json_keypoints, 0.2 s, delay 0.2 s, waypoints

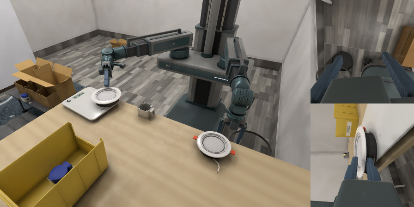R 665 -277 794, 76 60 -24, -19 -15 -97, 17. L 536 300 614, 0 0 -100, 26 -97 0, 80. Camera 1187 304 1262, -68 -40 -61, -50 86 -1
{"right": {"points": [573.5, -349.6, 823.3, 668.2, -274.3, 812.3, 661.2, -279.9, 776.4]}, "left": {"points": [535.9, 300.1, 733.8, 549.3, 251.7, 614.0, 523.4, 348.2, 613.7]}}

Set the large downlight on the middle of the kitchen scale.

{"right": {"points": [573.4, -349.2, 823.0, 666.4, -275.1, 803.9, 662.7, -278.2, 784.4]}, "left": {"points": [535.4, 300.5, 733.1, 548.1, 252.2, 613.1, 522.9, 348.9, 613.1]}}
